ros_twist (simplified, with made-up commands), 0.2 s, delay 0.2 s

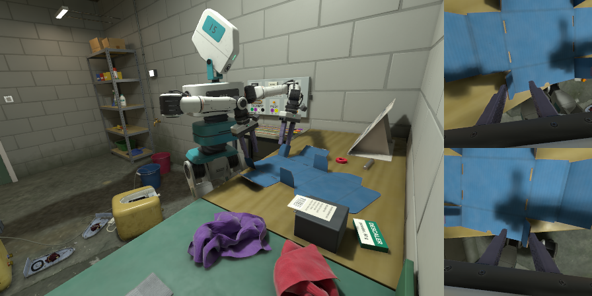R 344 24 87, 0 25 -97, 3 -97 -25, 51. L 337 263 86, 1 -26 -97, 3 -97 26, 51. Base. Camera 1090 -554 437, -83 46 -32, 50 86 -6

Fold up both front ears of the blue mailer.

right_twist: {linear: {x: 0.000, y: 0.072, z: -0.010}, angular: {x: 0.43, y: 0.02, z: 0.00}}
right_gripper: {position: 0.050}
left_twist: {linear: {x: 0.000, y: -0.071, z: -0.011}, angular: {x: -0.42, y: 0.00, z: -0.01}}
left_gripper: {position: 0.050}
cmd_vel: {linear: {x: 0.000, y: 0.000}, angular: {z: 0.00}}
